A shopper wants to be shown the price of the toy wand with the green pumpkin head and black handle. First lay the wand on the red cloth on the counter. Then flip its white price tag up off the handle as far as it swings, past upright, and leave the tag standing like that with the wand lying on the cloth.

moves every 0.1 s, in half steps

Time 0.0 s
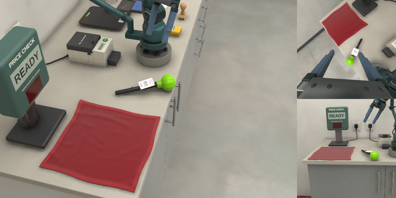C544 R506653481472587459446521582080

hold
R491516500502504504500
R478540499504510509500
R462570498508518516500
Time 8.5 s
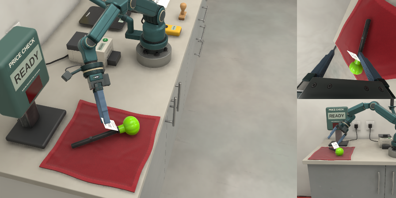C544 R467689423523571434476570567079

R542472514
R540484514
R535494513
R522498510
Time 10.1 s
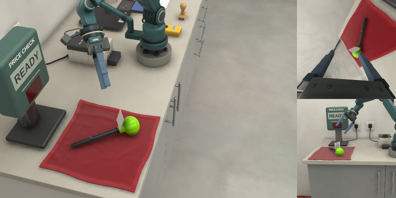C544 R467668439524571433476571567079

hold
hold
hold
hold
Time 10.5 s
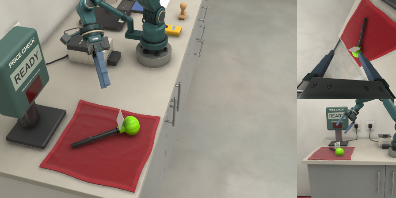C544 R467668439524571434476571567079

hold
hold
hold
hold
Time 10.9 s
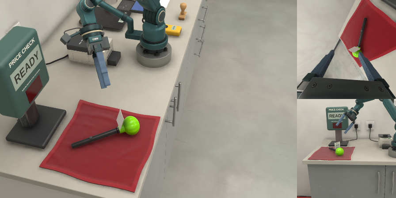C544 R467668439524571434476571567079

done
